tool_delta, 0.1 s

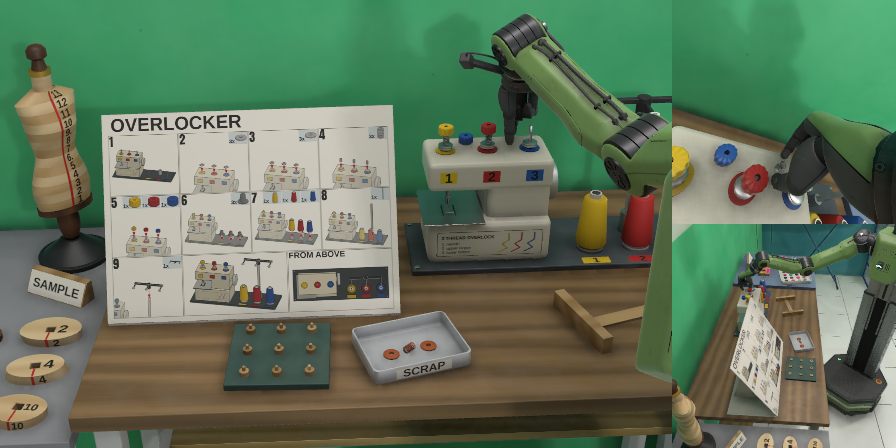R 287 641 1471, 0 100 0, 30 0 95, 14, tips 15 26 124, 15 67 125, 6 43 74, -10 40 66. Base. Camera 856, -1 48 87, 100 3 0

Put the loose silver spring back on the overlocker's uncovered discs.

R500500500500500500495t500504500i500496500m499500500r500500500 B500500500
